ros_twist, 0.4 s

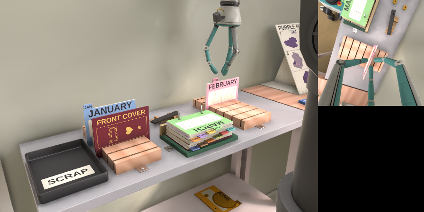R 579 -378 925, 2 7 -100, 99 -12 1, 21, tips 0 -17 199, 14 8 200, -15 8 199. Base. Camera -93 255 1144, 81 -47 -35, -51 -86 -2

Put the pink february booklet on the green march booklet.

twist: {linear: {x: 0.010, y: -0.023, z: -0.007}, angular: {x: -0.11, y: 0.02, z: 0.19}}
gripper: {position: 0.021}
thumb: {thumb_x: 0.000, thumb_y: 0.000, thumb_z: 0.000}
index: {index_x: 0.000, index_y: 0.000, index_z: 0.000}
middle: {middle_x: 0.000, middle_y: 0.000, middle_z: 0.000}
cmd_vel: {linear: {x: 0.000, y: 0.000}, angular: {z: 0.000}}
